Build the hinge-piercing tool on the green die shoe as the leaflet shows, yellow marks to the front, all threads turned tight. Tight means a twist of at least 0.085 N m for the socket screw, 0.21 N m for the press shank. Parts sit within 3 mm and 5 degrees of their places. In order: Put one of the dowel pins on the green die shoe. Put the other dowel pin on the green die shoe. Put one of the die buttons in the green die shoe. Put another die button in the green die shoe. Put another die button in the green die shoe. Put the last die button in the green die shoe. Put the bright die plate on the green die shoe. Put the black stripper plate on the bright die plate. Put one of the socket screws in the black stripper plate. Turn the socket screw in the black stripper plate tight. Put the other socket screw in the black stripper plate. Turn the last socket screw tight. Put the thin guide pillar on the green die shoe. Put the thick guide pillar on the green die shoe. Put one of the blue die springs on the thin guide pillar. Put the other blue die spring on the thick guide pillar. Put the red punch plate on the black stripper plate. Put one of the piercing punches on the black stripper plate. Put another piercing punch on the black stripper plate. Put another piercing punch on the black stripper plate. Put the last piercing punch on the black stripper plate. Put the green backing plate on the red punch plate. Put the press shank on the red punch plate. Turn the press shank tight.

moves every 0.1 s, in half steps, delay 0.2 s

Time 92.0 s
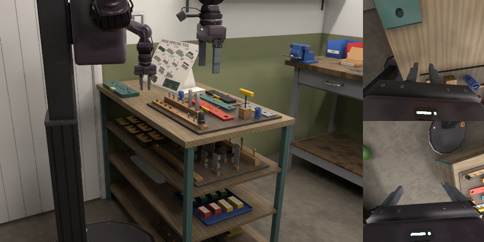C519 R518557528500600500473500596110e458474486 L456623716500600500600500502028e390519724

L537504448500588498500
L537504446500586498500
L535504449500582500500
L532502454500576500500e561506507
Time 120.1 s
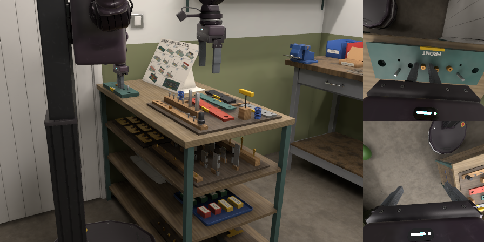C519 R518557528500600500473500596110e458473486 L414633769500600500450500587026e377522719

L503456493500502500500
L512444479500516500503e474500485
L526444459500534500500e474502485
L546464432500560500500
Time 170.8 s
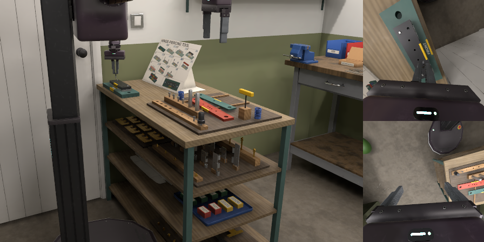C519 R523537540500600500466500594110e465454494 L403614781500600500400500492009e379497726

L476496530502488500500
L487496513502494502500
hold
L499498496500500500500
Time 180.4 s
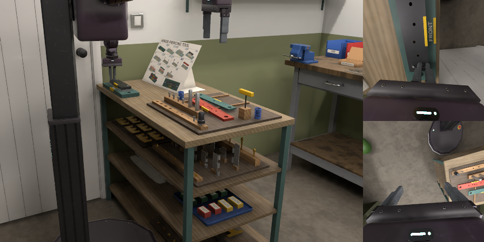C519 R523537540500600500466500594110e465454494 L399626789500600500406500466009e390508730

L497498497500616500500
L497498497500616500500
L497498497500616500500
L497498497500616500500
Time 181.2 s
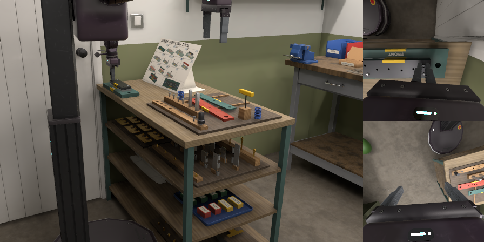C519 R523538540500600500466500594110e465454494 L400626789500600500490500600009e391508730

L498498498502618500500
L496498499502616500500
L498498498500616502500
L498498498500618502500
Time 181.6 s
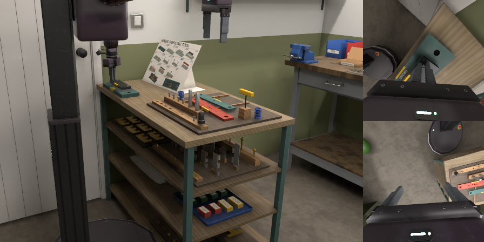C519 R523537540500600500466500594110e465454494 L399626789501600500564500577009e390507730

L498498500502618500500
L498498500502618498500
L498498500502616500500
L498498500502616500500
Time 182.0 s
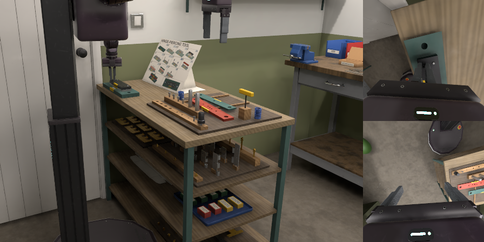C519 R523538540500600500466500594110e465454494 L399626789500600500600500498009e391507730

L498498500500618500500
L498500500500618500500
L498500500502616500500
L498500500502618500500
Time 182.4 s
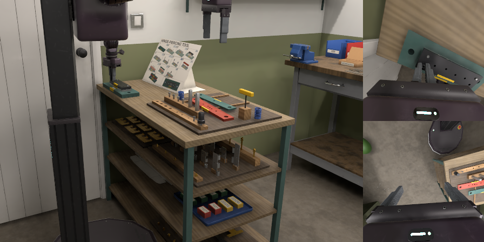C519 R523537540500600500466500594110e465454494 L399626789500600500561500421009e391507730

L500500500500618500500
L500500500500608500510
L500498498500568500506
hold
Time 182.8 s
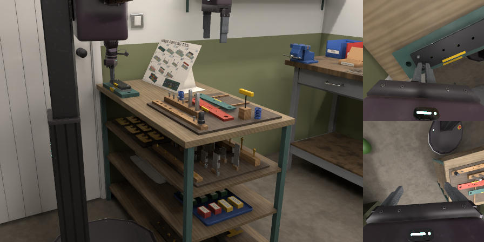C519 R523537540500600500466500594110e465454494 L399626789500600500479500402009e391507730

hold
L500498498
hold
hold
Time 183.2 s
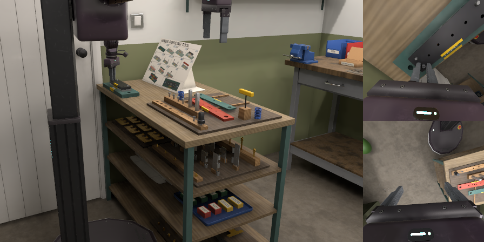C519 R523537540500600500466500594110e465454494 L399626789500600500469500405015e391507730

hold
L500498498500452500500
L500498498500402500500
L499500496502384500500
L499498496502382500500
L498496498500382500500
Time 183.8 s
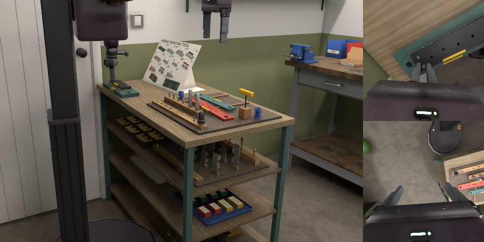C519 R523537540500600500466500594110e465454494 L399626789500600500516500401015e391507730

L498498498500384500500
L500500498500384500500
L499498496500382500500
L499498496500382500500
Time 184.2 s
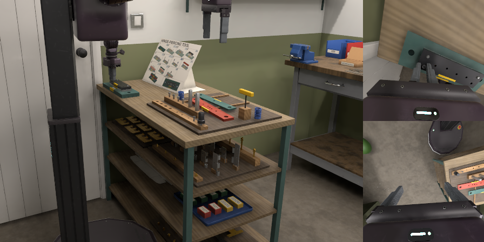C519 R523537540500600500466500594110e465454494 L399626789500600500587500451015e391508730

L500498498502384500500
L500498498500384500500
L497496497500382500500
L497498497500384500500
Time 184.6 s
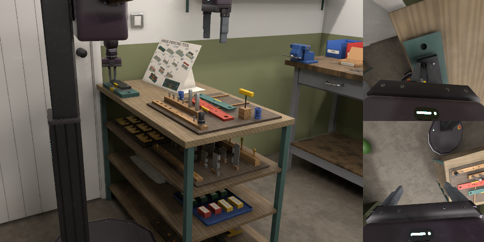C519 R523537540500600500466500594110e465454494 L399626789500600500593500538015e390508730

L500498498500384500500
L500498498500382500500
L500498498500382500500
L499498496500384500500
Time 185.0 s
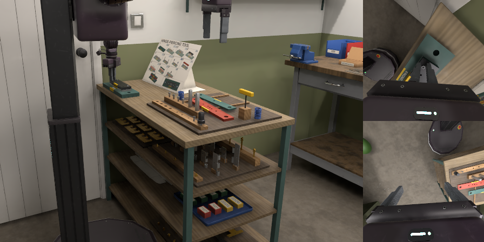C519 R523537540500600500466500594110e465454494 L399626789500600500528500596015e390508729

L499498496500384500500
L497496497500382500500
L500498498500382500500
L500498498500384500500e504500501
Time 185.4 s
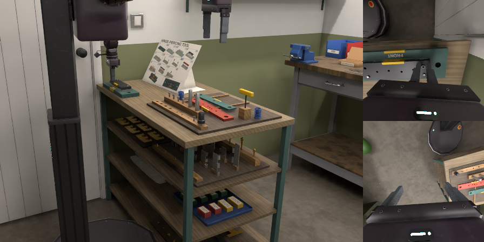C519 R523537540500600500466500594110e465454494 L399626789500600500443500582015e389509729

L497498497500384500500
L500496498500382500500
L497498497500390500486
L499498496500432500500
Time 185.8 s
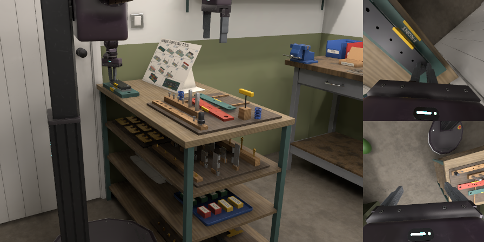C519 R523538540500600500466500594110e465454494 L399626789500600500400500507015e390509729

hold
hold
hold
hold
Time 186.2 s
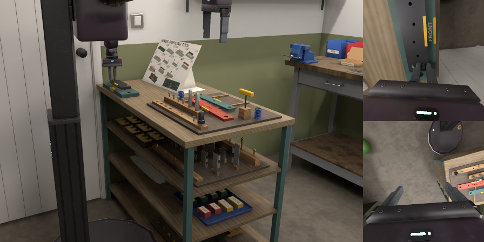C519 R523537540500600500466500594110e465454494 L399626789500600500406500466009e390509729

hold
hold
L498498498502548500500
L498498498502598500500
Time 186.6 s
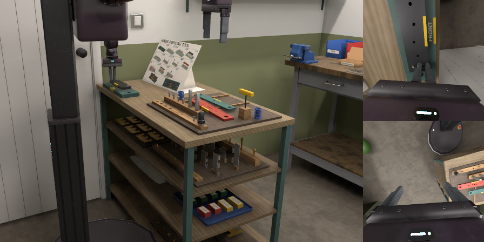C519 R523537540500600500466500594110e465454494 L399626789500600500406500466009e390509729

L497498497500616500500
L497498497500616500500
L497498497500616500500
L498498498500618500500
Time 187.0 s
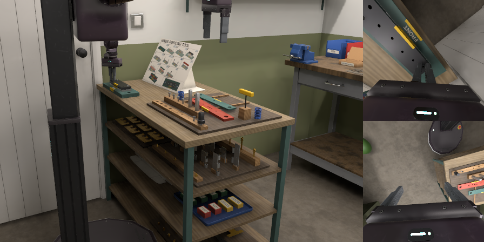C519 R523537540500600500467500594110e465454494 L399626789500600500411500545009e390508729

L498498498500618500500
L498498498502616500500
L498498498502616500500
L498498498502618502500
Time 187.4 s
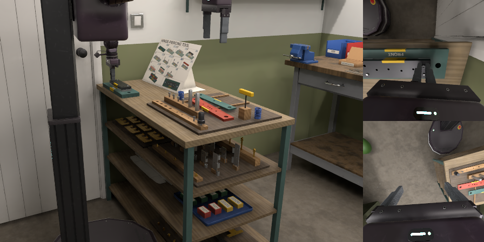C519 R523538540500600500466500594110e465454494 L400626789501600500480500598009e390509729

L498498498502618502500
L498498498500618500500
L498498498500616500500
L498498498502616500500
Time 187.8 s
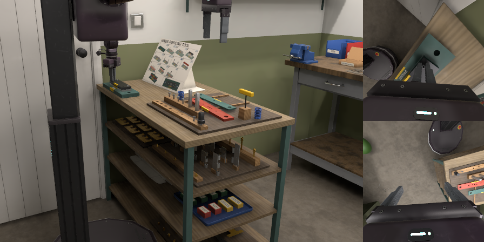C519 R523538540500600500466500594110e465454494 L399626789500600500564500577009e390508730

L498498500502616500500
L498498500502618500500
L498498500502618500500
L498498500500616500500
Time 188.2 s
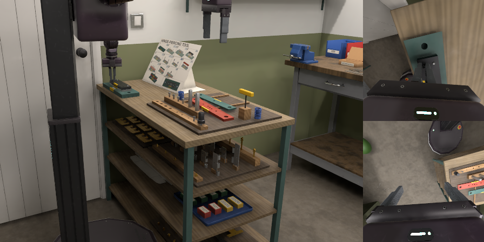C519 R523538540500600500466500594110e465454494 L399626789500600500599500487009e390508730

L498498500500618500500
L498498500502618500500
L498498500502616500500
L498498500502616500500
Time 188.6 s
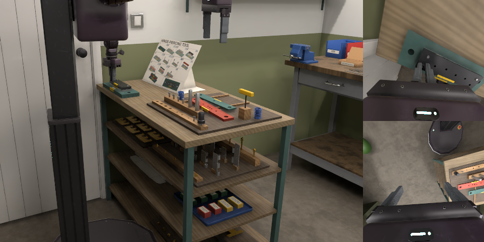C519 R523538540500600500466500594110e465454494 L399626789500600500561500421009e391508730

L500498500500618500500
L500498498500610500510
L500498498500566500506
L500498498500522500500
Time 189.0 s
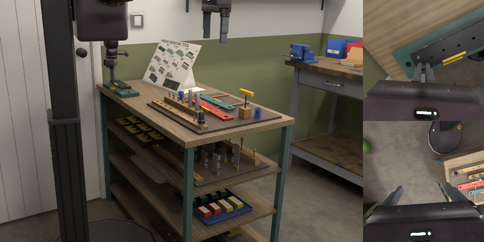C519 R523537540500600500466500594110e465454494 L399626789500600500478500402009e391508730

hold
hold
hold
hold
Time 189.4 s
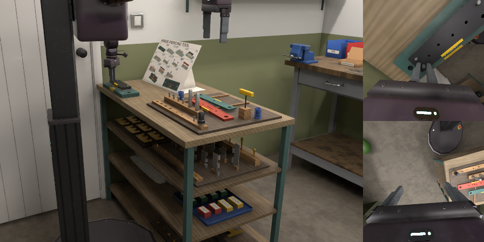C519 R523537540500600500466500594110e465454494 L399627789500600500469500405015e391508730

hold
L498498498502450500500
L498498498502402500500
L500498498500386500500
L500498498500382500500
L499498496500382500500
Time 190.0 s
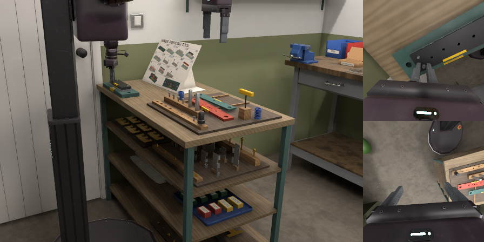C519 R523537540500600500466500594110e465454494 L399627789500600500516500401015e391508730

L497498497500384500500
L498498498502382500500
L500498498502382500500
L500496498500384500500
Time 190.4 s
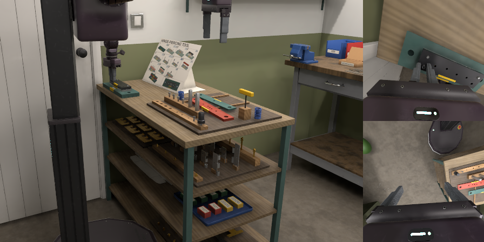C519 R523537540500600500466500594110e465454494 L399627789500600500587500451015e390509730

L499496496500384500500
L499498496500382500500
L500498498500382500500
L500498498500384500500
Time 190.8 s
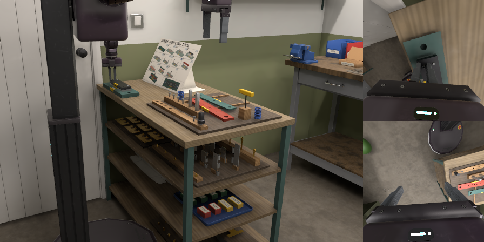C519 R523537540500600500466500594110e465454494 L399626789500600500593500538015e390509729

L499498496500384500500
L499498496500382500500
L497498497500382500500
L497498497500384500500
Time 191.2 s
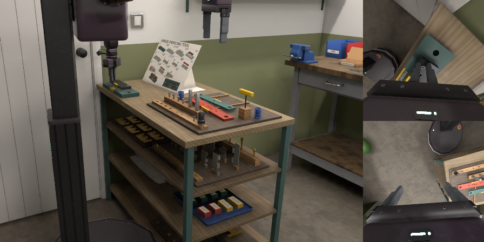C519 R523537540500600500466500594110e465454494 L399627789500600500528500596015e390510729

L499498496500384500500
L500498498500382500500e504498501
L498496498500382500500
L500494498502384500500
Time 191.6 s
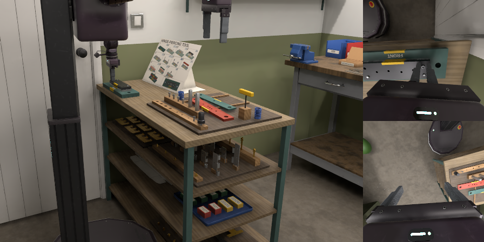C519 R523537540500600500466500594110e465454494 L399627789500600500443500582015e390510729

L497498495500384500500
L499498496500382500500
L499498496500390500485
L500498498500432500500
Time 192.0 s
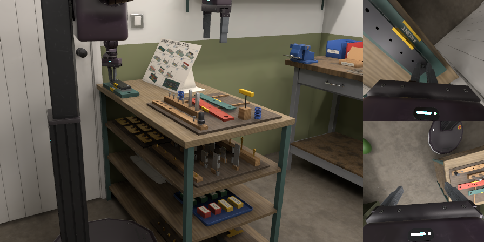C519 R523537540500600500466500594110e465454494 L399626789500600500400500507015e389510729

hold
hold
hold
hold
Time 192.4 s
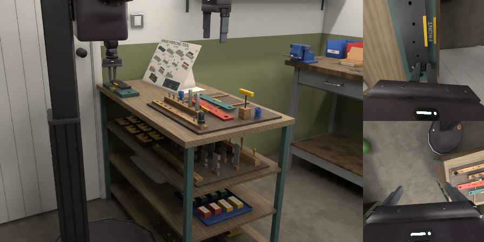C519 R523537540500600500466500594110e465454494 L399627789500600500406500466011e389511729

hold
hold
L497498497500548500500
L497498497500598500500
L497498497500616500500
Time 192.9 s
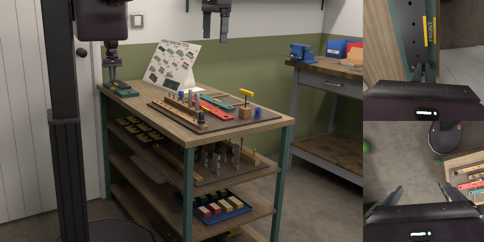C519 R523537540500600500466500594110e465454494 L399627789500600500402500480009e389510729

L497498497500618500500
L497498497500618500500
L497498497500616500500
L498498498502616500500
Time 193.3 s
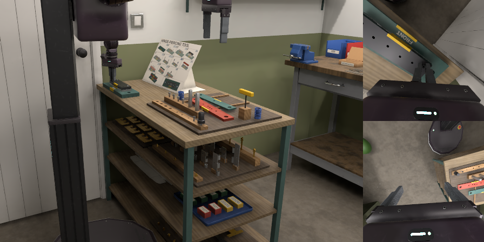C519 R523537540500600500467500594110e465454494 L400627789500600500424500564009e390510729

L498498498502618500500
L498498498500616500500
L498498498500616500500
L498498498502618500500
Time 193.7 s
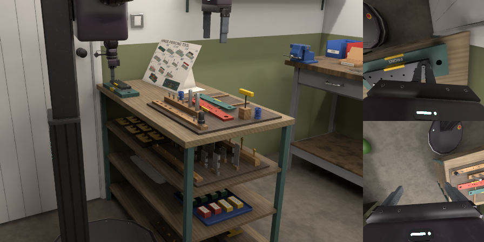C519 R523537540500600500466500594110e465454494 L400627789500600500502500600009e390510729

L496498499502618500500
L496498499502616500500
L498498498502616502500
L498498500502616502500
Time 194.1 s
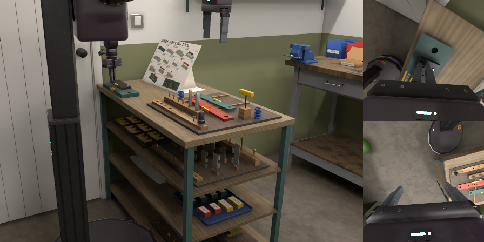C519 R523538540500600500466500594110e465454494 L399627789501600500579500561009e390509729

L498498500500616500500
L498498500500616500500
L498498500502618500500
L498498500502618500500
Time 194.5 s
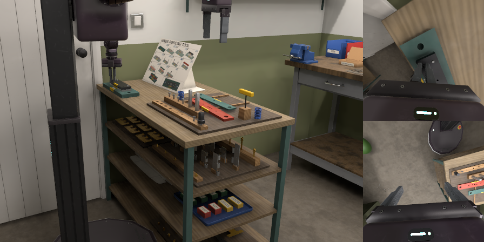C519 R523537540500600500466500594110e465454494 L399627789500600500597500476009e391509730

L498498500500616500500
L498498500500616500500
L498498500502618500500
L498498500502618498500
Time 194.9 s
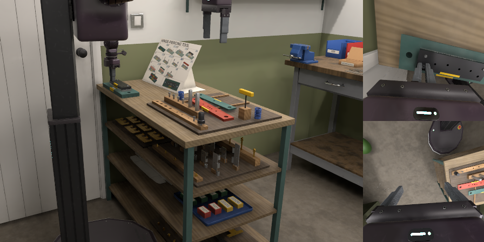C519 R523537540500600500466500594110e465454494 L399627789500600500542500409009e391509730

L500498498500608500510
L500498498500566500506
L500498498500524500500
hold
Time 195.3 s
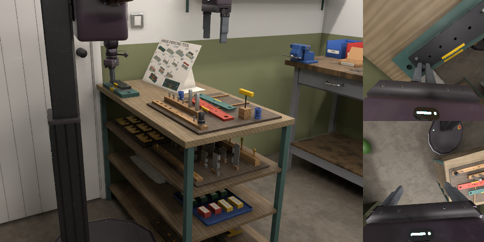C519 R523537540500600500466500594110e465454494 L399627789500600500471500404009e391508730

hold
hold
hold
hold
